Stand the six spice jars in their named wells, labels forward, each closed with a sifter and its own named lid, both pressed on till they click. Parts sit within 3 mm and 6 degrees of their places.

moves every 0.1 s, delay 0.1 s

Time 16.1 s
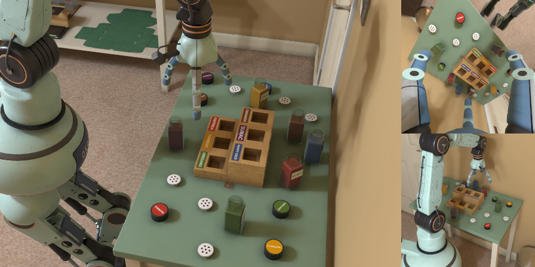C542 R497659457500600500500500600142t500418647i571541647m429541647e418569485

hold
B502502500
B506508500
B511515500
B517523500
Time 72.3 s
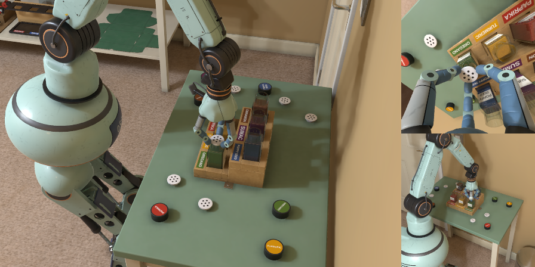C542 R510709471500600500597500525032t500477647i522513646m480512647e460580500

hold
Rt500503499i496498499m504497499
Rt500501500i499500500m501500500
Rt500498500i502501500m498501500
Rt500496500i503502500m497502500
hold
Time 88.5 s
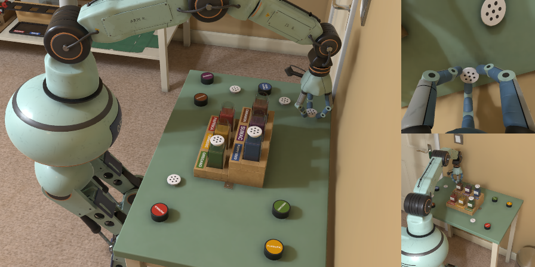C542 R581726524500600500588500547032t500479646i522513646m478513646e499624521

R462453481500483501500
R461453481500482501500
R462453481500481501500
R461454481500481501500
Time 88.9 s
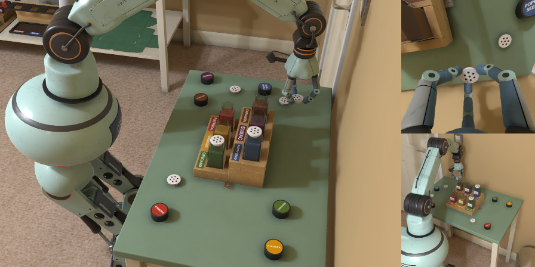C542 R565705516501600500574499568032t500479646i522513646m478513646e484599517

R458459479500481501500
R457467478500482501500
R463479481500485502500
R474492487499490502500
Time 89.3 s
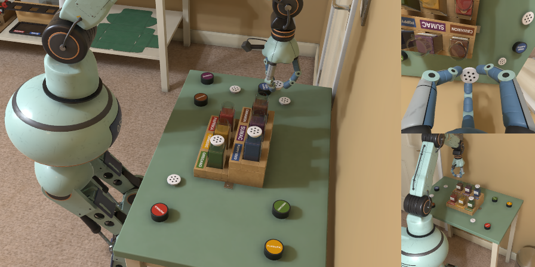C542 R547689507501600501553499585032t500479646i522513646m478513646e468584514

R487499493499494501500
hold
R500500500500500501500
R500500500
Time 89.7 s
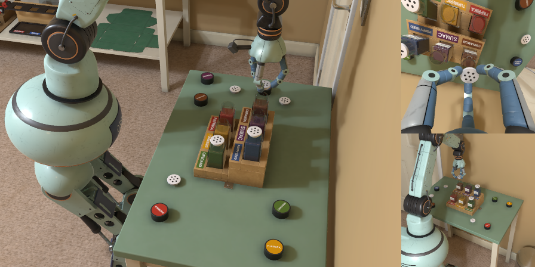C542 R542688504500600500546500589032t500479646i522513646m478513646e466582513

R500501500
R499507499
R498513499
R498513499
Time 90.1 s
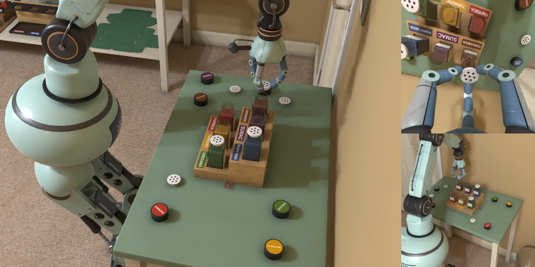C542 R541690504500600500546500589032t500479646i522513646m478513646e467583513

R498511499
R499511500
R500511500
R500507500
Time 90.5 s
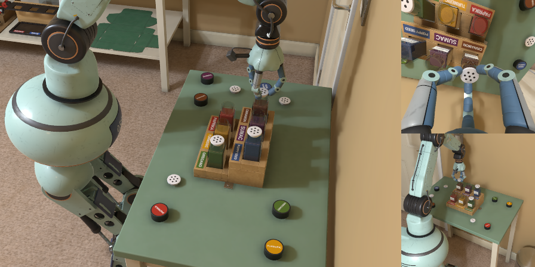C542 R541695504500600500546500589032t500479646i522513646m478513646e469584513

Ri491496496m509496496
R500500500
hold
Rt500504499i493497498m507497498
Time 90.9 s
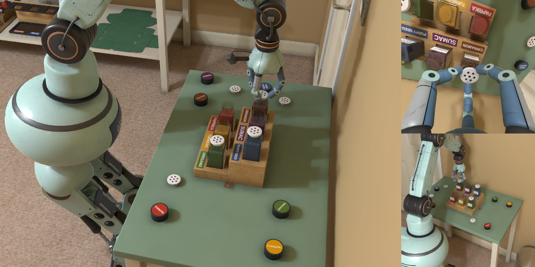C542 R541696503500600500546500589031t500479646i522513646m478513646e469584513

Rt500501500i498499500m502499500
Rt500499500i501501500m499501500
Rt500497500i503502500m497502500
Rt500497500
Ri502501500m498501500
